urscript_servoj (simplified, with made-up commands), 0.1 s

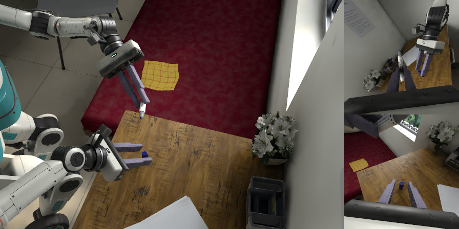R joints 75 110 -100 136 -138 30 46, 403 -410 48, 72 6 -70, 9 -100 0, 44. L joints 57 -14 -52 70 -105 52 -64, 452 -331 188, 0 -94 -33, -86 17 -48, 15. Torso joints 243. Camera 270 -845 908, 27 50 -82, 87 -49 -1
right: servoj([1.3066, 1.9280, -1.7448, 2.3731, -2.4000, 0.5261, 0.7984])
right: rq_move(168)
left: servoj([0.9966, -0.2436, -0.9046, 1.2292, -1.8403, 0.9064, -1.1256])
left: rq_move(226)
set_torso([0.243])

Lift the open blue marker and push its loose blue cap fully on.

right: servoj([1.3239, 1.8935, -1.8027, 2.3469, -2.4819, 0.5148, 0.8590])
left: servoj([0.9963, -0.2432, -0.9044, 1.2302, -1.8398, 0.9064, -1.1259])
left: rq_move(255)
